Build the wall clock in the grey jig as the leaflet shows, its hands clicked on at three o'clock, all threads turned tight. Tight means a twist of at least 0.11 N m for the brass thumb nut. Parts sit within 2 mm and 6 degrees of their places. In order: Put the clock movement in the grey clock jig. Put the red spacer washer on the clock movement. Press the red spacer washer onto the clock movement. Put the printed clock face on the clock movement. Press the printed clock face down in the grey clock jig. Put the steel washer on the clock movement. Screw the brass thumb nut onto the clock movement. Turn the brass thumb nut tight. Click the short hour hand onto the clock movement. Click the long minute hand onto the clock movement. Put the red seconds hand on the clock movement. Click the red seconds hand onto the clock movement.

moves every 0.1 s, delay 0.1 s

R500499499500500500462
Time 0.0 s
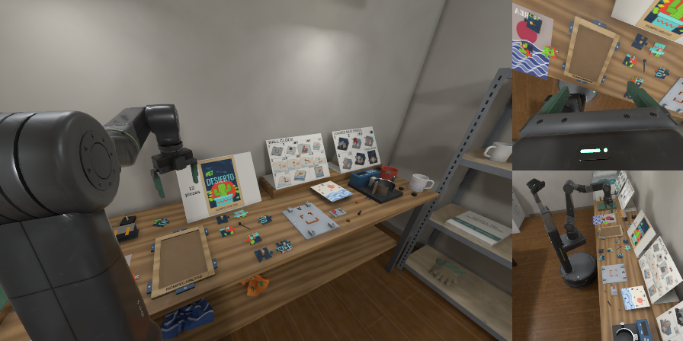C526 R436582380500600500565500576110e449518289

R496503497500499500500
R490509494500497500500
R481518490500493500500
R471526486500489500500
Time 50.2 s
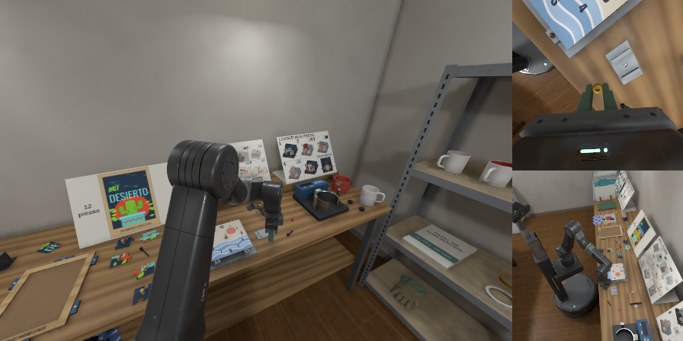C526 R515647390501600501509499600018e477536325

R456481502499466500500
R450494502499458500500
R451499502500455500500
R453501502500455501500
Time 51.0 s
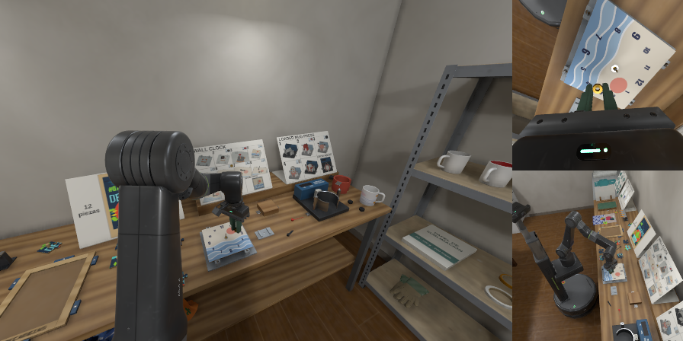C526 R477640392501600500412501547018e459530318

R475500500500483501500
R487500499500492500500
hold
R500499499
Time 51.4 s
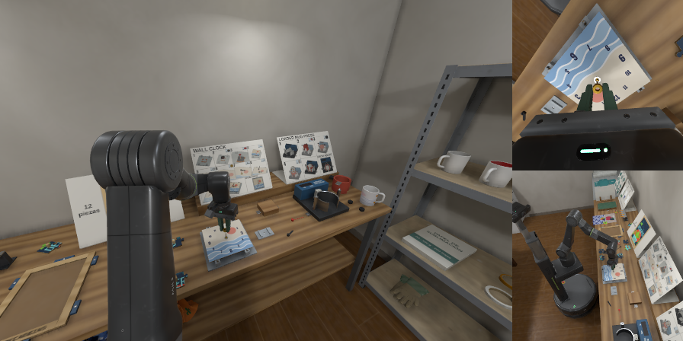C526 R468641393501600500403501525018e455529317

hold
hold
hold
R500507499
R500514499
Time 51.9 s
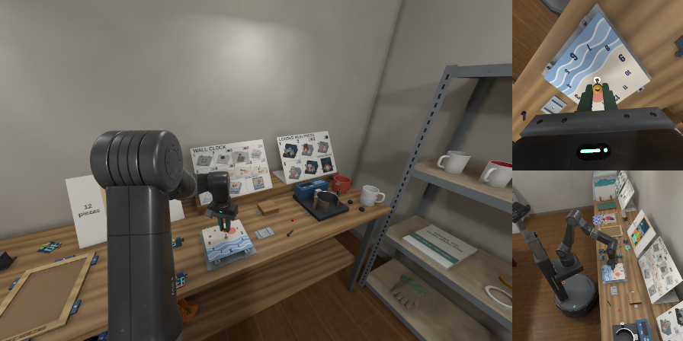C526 R468641393501600500403501525018e455529317

R500516499501500501500
R500514499
R500511499
R500508499
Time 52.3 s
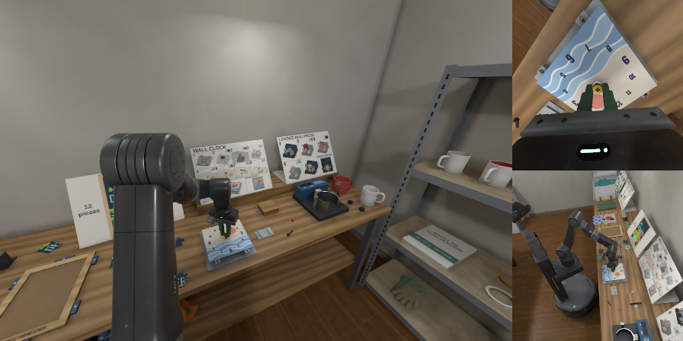C526 R468648393500600500403500525018e455531321

R500504499
hold
hold
R500501499500508500500
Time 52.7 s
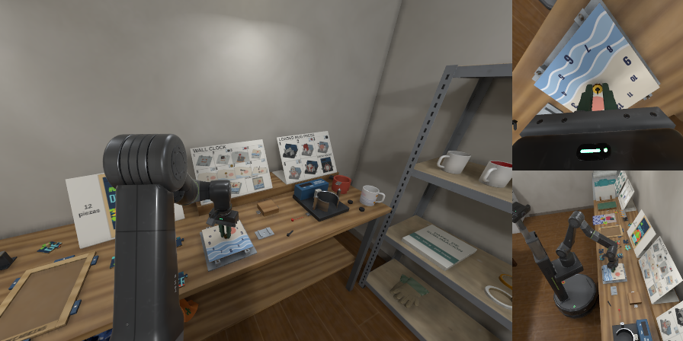C526 R468649393500600501403500525018e455532322

R500501499500519500500
R500501499500535500500
R500501499500549500500
R500501499500556500500
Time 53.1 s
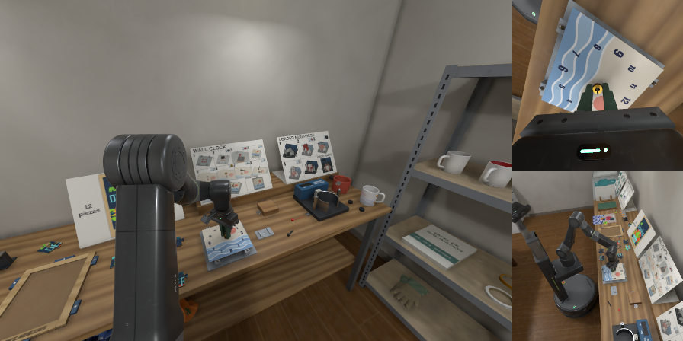C526 R468649393500600501420500560018e455532322

R500501499500557500500
R500501499500557500500
R500501499500558500500
R500501499500558500500
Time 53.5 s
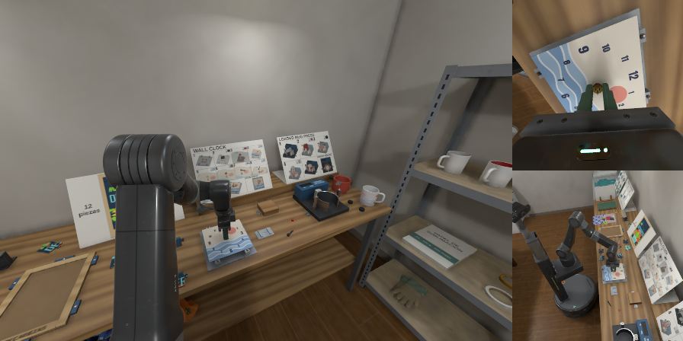C526 R468649393500600500492500600018e455532322

R500501499500557501500
R500501499500557501500
R500501499500558500500
R500501499500558500500
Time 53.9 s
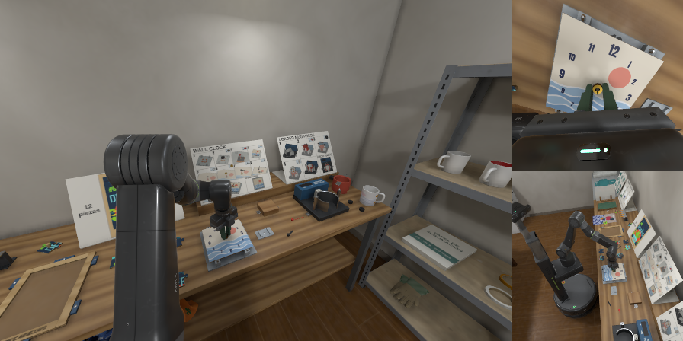C526 R468649393500600500571500571018e455532322

R500501499500558500500
R500501499500558500500
R500501499500557500500
R500501499500557500500
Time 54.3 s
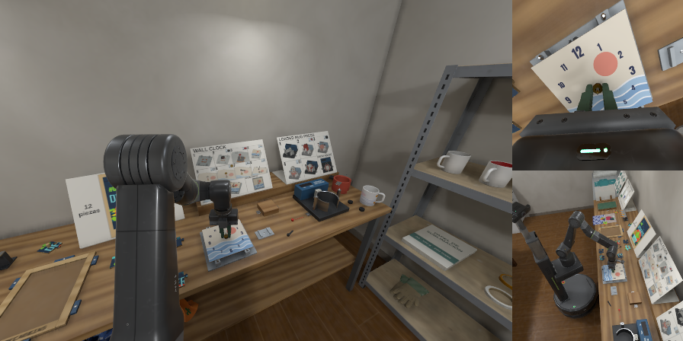C526 R468649393500600500600500492018e455532322

R500501499500558500500
R500501499500558501500
R500501499501557501500
R500501499500557500500
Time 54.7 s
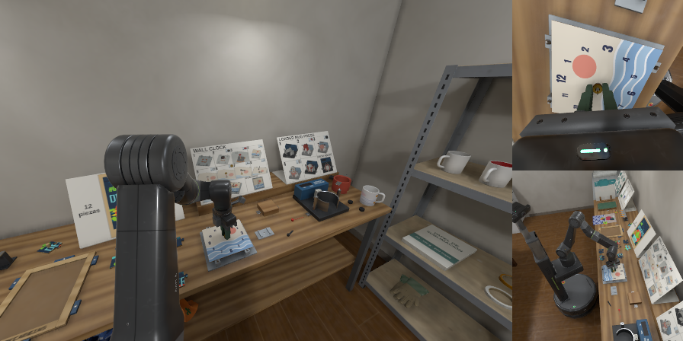C526 R468649393500600500567500426018e455532322

R500501498500558500500
R500500498500558500500
R500500499500557500500
R500500499500557500500
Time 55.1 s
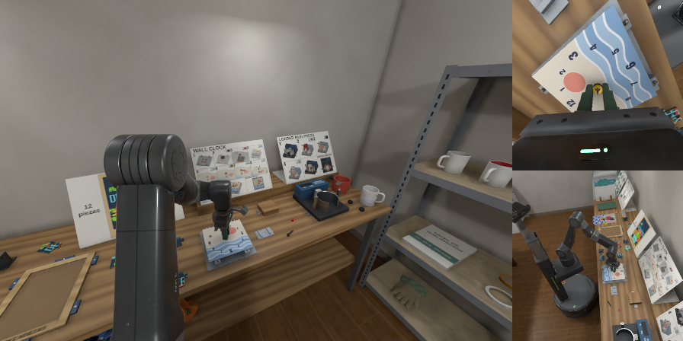C526 R468650393500600500487500401017e455532322

R500500499500557500500
R499500499500557500500
R499500499500553500500
R500500499501533500500
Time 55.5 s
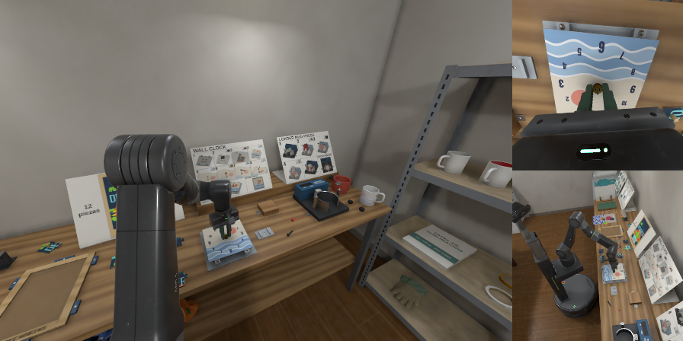C526 R468650393500600500411500454017e455532322

R500500499501512500500
R500500499500502500500
hold
R500500499500499500510
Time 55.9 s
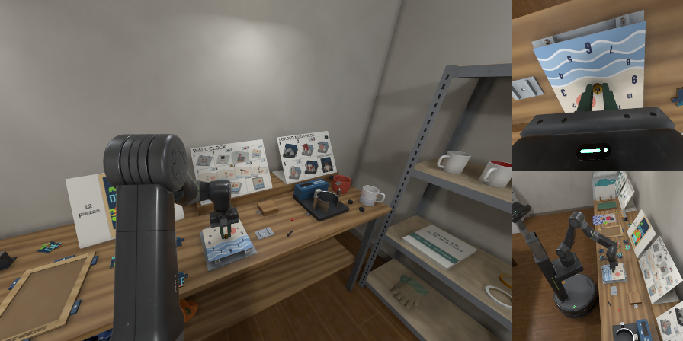C526 R468650393500600500404500472017e455532322

R500500499500492500508
R500499499500482500500
R500499499500466500500
R499499499500451500500
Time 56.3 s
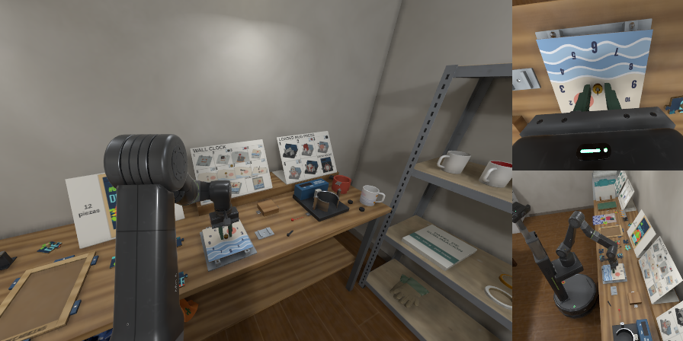C526 R468650393500600500411500453025e455532322

R499499499500444500500
R500499499500443500500
R500499499500443500500
R500500499501443500500
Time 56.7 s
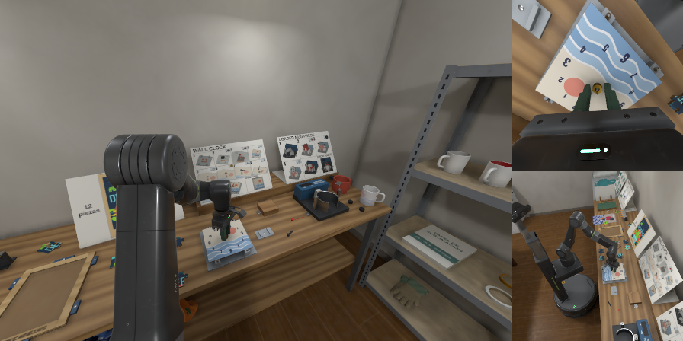C526 R468650393500600500475500403025e455532322

R500500499501443500500
R500499499500443499500
R500499500500443499500
R500499499500443500500
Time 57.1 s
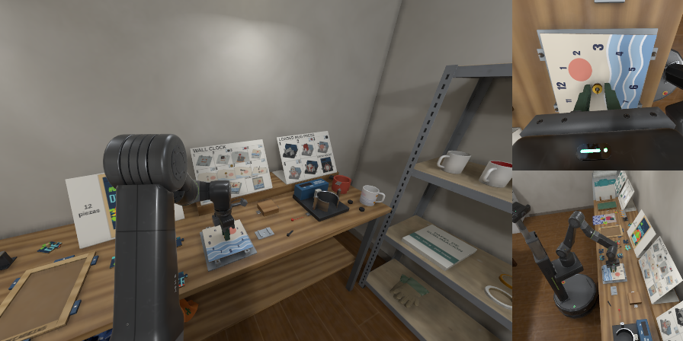C526 R468650393500600500558500418025e455532322

R500499499500443500500
R500499499500443500500
R500500499500443499500
R500500499500443499500
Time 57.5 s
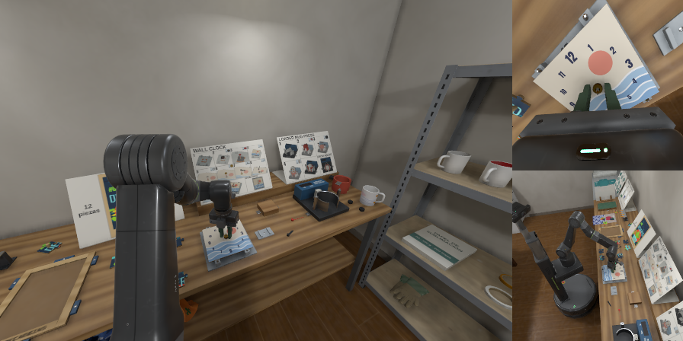C526 R468650393500600500600500491025e455532322

R499499499500443500500
R500499499500443500500
R500499499500443500500
R500499499500443500500
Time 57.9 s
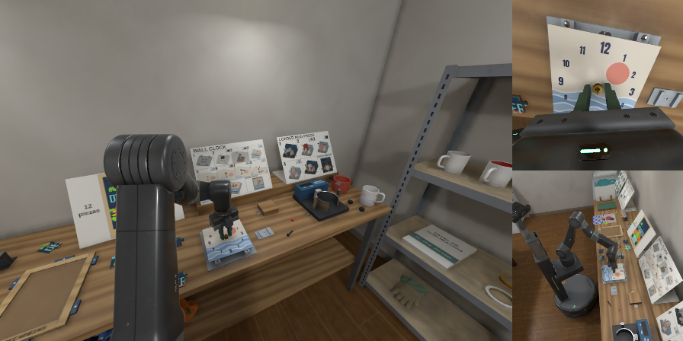C526 R468650393500600500572500570025e455532322

R500499499500443499500
R500500499500443499500
R499500499500443500500
R500499499500443500500
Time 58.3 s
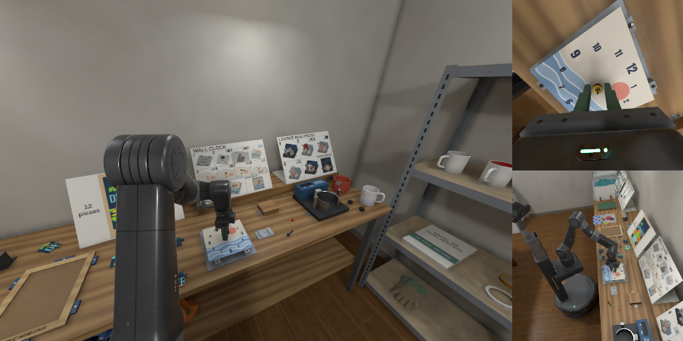C526 R468650393500600500494500600025e455532322

R500499499500443500500
R500499499500443500500
R500499499500443500500
R500499499501447500500
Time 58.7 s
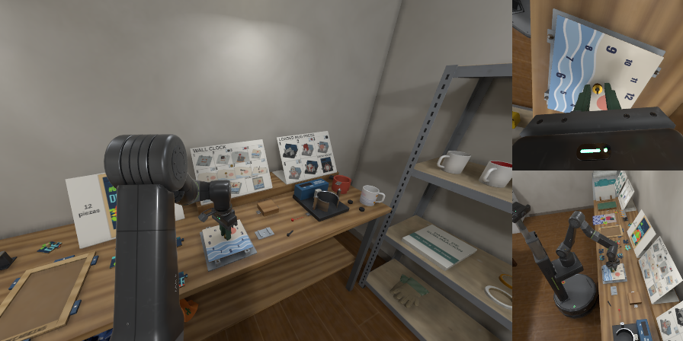C526 R468650393500600500420500560025e455532322

R500499499501467500500
R500499499500488500500
hold
hold
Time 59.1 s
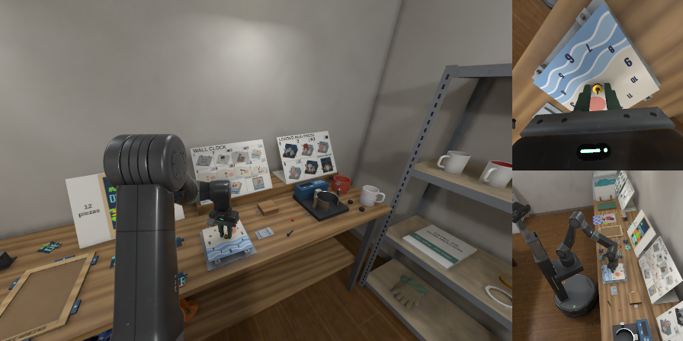C526 R468650393500600500403500523025e455532322

R500500498500509500488
R500500498500519500500
R500499499500534500500
R499499499500549500500
